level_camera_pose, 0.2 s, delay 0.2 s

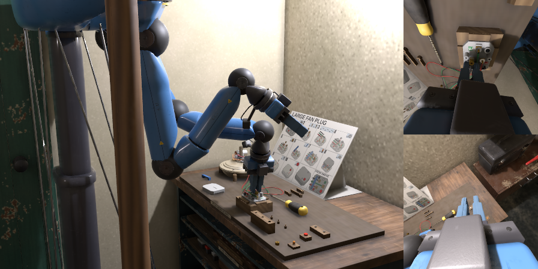R 279 290 1274, 77 64 -1, -1 0 -100, 14. L 179 550 1519, -7 97 25, -96 0 -27, 11. Base. Camera 638, 0 23 97, 100 2 0
R570573568577564499499500400014 L545638630493597525404500473011 B500500500

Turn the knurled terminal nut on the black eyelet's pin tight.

L544638629485597521419500442026
